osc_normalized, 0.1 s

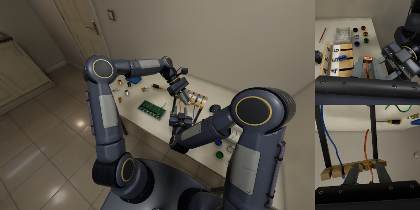R 459 54 211, 96 20 -18, -21 98 0, 41. L 472 29 273, -30 -73 -62, -93 38 0, 20. Camera 44 29 734, 58 23 -78, 37 -93 0

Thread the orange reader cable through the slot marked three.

[0.027, 0.005, -0.005, 0.000, 0.000, 0.000, 0.46, 0.000, 0.000, 0.000, 0.000, 0.000, 0.000, 1.00]
